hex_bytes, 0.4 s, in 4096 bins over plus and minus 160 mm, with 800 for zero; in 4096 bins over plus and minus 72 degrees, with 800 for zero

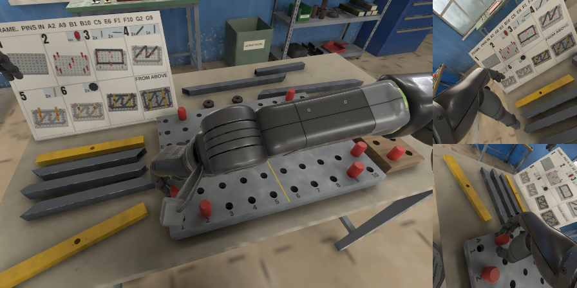R -80 376 208, -2 100 1, -87 -2 50, 30, tips 15 24 124, 24 70 126, 7 70 125, -10 40 63, -21 39 57. L -387 208 317, 0 100 0, 29 0 -96, 96, tips 15 12 123, 23 -106 124, 6 -106 125, -10 -41 66, -22 -39 60. Base. Head 0 41. Camera 440, 0 74 67, 100 0 0

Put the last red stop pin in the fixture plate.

7737685F780280181BAE48008008008008008008008008008018028207FA8018137FC800801800800800000800800800800800800800800800800800800800800800800800800800800
